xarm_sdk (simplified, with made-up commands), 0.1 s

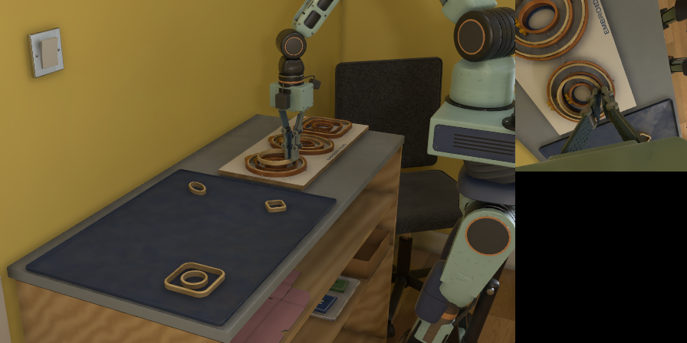R 482 -20 62, -3 1 -100, -99 14 3, 5. Base. Camera -189 1521 693, 41 -83 -38, -89 -45 0
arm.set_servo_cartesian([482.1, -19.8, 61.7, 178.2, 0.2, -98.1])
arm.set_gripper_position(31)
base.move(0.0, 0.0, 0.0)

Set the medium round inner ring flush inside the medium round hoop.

arm.set_servo_cartesian([482.1, -19.8, 59.7, 178.2, 0.2, -98.1])
arm.set_gripper_position(0)
